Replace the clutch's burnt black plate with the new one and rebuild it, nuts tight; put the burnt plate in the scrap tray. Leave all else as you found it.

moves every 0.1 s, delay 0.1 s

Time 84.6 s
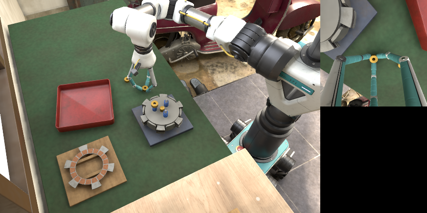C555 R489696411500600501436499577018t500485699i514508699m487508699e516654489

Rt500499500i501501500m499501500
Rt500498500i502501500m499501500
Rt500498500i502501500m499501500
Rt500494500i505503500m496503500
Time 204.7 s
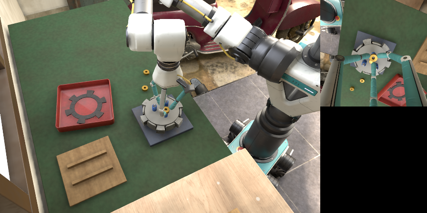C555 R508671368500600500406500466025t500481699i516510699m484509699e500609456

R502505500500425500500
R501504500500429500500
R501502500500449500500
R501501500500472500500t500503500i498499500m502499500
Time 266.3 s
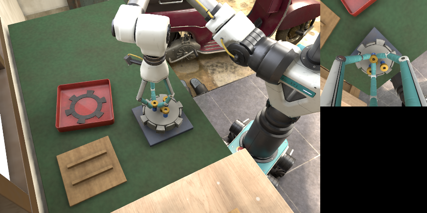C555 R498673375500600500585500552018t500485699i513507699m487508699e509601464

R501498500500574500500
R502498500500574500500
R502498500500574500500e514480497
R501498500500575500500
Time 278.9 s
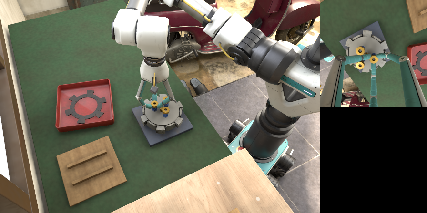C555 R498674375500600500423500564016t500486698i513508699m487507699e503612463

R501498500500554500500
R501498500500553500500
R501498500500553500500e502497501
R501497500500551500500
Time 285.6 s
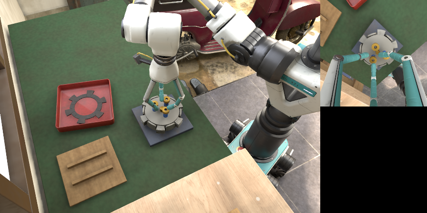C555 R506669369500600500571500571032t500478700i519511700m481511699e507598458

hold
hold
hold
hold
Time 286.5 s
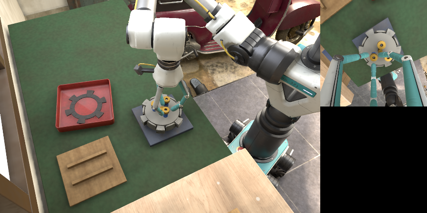C555 R508671368500600500557500582032t500478700i519511700m481511699e506599458

R502503500
hold
Rt500503500i497499500m502499500
Rt500505500i496498500m507496500
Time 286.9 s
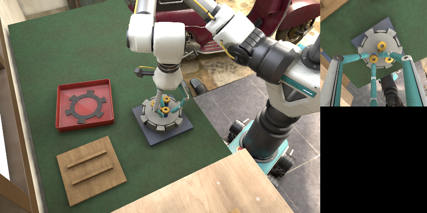C555 R508674368500600500557500582032t500478700i519511700m481511699e506600458

Rt500505500i496497500m508495500
Rt500505500i496497500m504498500
Rt500505500i496497500m499500500
Rt500505498i494497498m506496498
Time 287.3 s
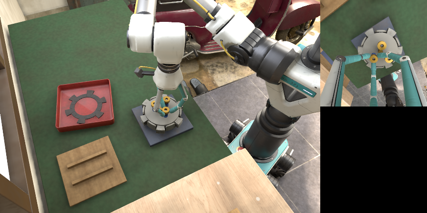C555 R508674368500600500557500582020t500484700i515508700m486508700e506600458

R501499500t500514495i483490493m519489493
Rt500519492i475486489m527484488
hold
Rm524485489
Rt500520492i473486487m527483486
Rt500523491i469484485m530481484
Rt500525490i466482483m534479482
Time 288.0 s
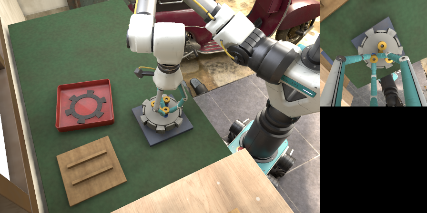C555 R508674368500600500557500582017t500485698i514507699m488508699e505600458

Rm533479483
Ri466483483
R501498500500501500500
R501498500500503500500
R501498500500508500500
R501498500500514500500
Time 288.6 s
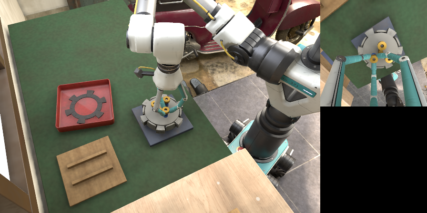C555 R508674368500600500559500581017t500486698i514507699m488508699e506600458

R501498500500518501500
R501498500500520501500
R501498500500521500500i465484483m533477482
R501498501500521500500
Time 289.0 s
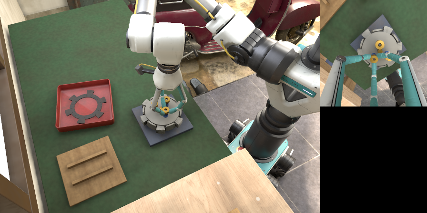C555 R508674368500600500574500567017t500486698i514507699m488509699e507598457

R501498501500521500500
R502498500500521500500m532477483
R502498500500521500500e500500501
R501498500500521500500
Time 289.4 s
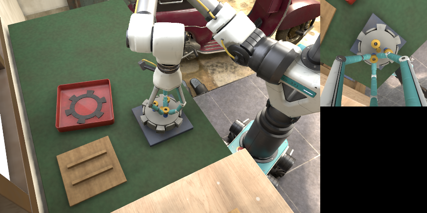C555 R508674368500600500588500547017t500485698i514507699m488509699e508596457

R501498501500521500500
R502498500500521501500i464487483m530474482
R502498500500521501500i463489483m529472482
R502498500500521500500
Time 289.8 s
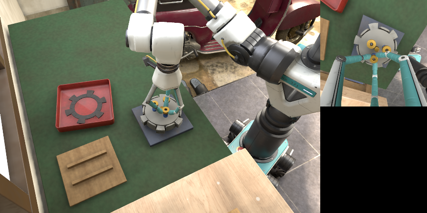C555 R507674369500600500597500523017t500486698i515504699m490512699e509595458

R502498500500521500500i462492483m528470482
R501498500500521500500
R502498500500521500500
R502498500500521500500i461493483m528469482
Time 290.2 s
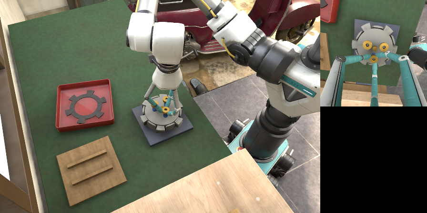C555 R507674368500600500600500499017t500486698i515505699m490511699e510593457

R502499500500494500500
Ri463497484m526466482
hold
R501498498
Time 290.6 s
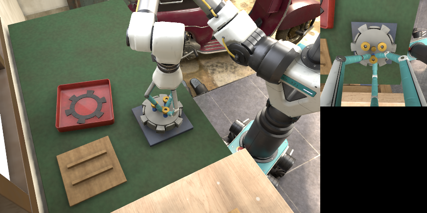C555 R507674369500600500600500499016t500486698i512505698m488511699e510593458

hold
R502499499500501500500i466495485m528466481
hold
hold
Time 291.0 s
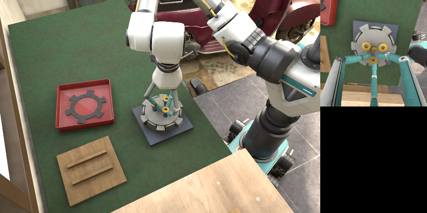C555 R508674369500600500600500500016t500485698i511506698m487510699e510593458

Ri467495486m528466481
Rt500523491i473490488m530473483
Rt500510497i486498496m513487495
Rt500499500i500501500m499500500
R501499499i500501500
Rt500499500i501501500m498500500
Rt500499500i500501500m498500500
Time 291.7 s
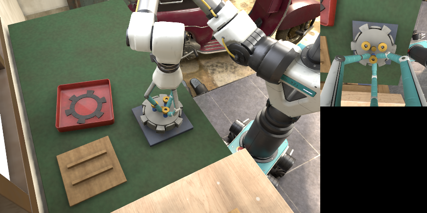C555 R508674369500600500600500500022t500482699i514507699m485511700e510593457

Rt500498500i501502500m497501500
Ri500502499
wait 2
Rt500501500
R501489499500498501500i500499500
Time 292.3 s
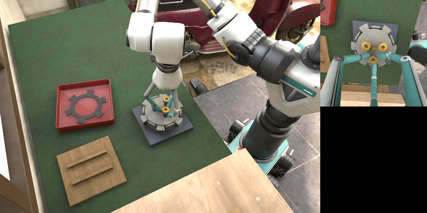C555 R508674369500600500600500500026t500481699i514509698m482512700e510593458

R501476499t500500499i501500500
R502456499t500493500i508504501m494502500
R504440500t500486501i514507501m489505500
R511431505t500482501i517509501m485507500
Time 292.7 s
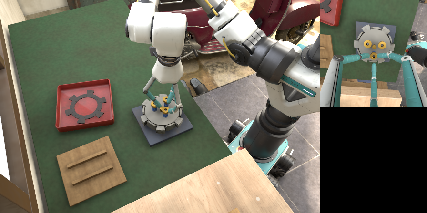C555 R508662369499600500600501501038t500474699i521513699m477514700e514589458

R519429511t500481501i517510501m484508500e518486508
R523438514t500482500i516510501m484509500
R522451514t500484500i515509500m486508500
R516469510
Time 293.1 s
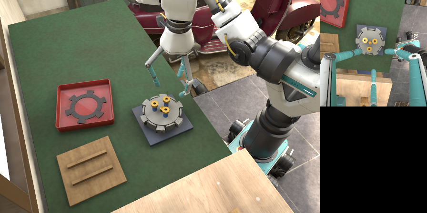C555 R514640372499600500600501501085t500451699i542525700m458525700e520584460

hold
hold
hold
hold
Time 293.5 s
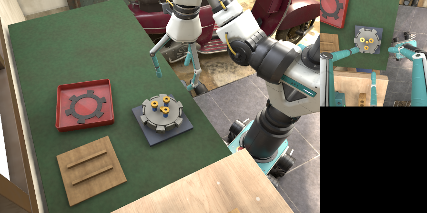C555 R516637374500600500600500501095t500446699i547527699m454527700e522583461

hold
hold
hold
hold
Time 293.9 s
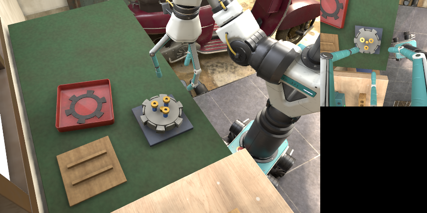C555 R516637374500600500600500501095t500446699i547527699m454527700e522583461

hold
hold
hold
hold
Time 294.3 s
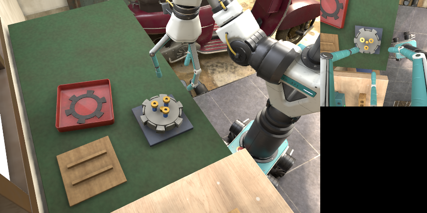C555 R516637374500600500600500501095t500446699i547527699m454527700e522583461

done
